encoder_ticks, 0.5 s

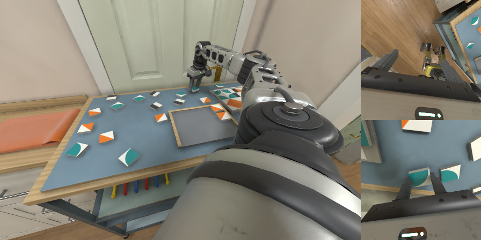R joints 84 79 -79 55 -92 83 -10, 417 -656 46, 18 -4 -98, 24 97 0, 47. L joints -8 146 36 74 144 -115 21, 344 299 418, 0 0 -100, 0 -100 0, 110. Torso joints 386. Base. Head -54 41. Camera 90 -68 368, 44 -61 -66, -81 -59 0
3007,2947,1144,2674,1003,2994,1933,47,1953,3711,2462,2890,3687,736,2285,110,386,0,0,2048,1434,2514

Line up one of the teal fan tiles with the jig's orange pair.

3024,3178,1156,3026,1063,3047,1842,37,1951,3715,2464,2879,3688,730,2282,110,383,0,0,2048,1435,2513
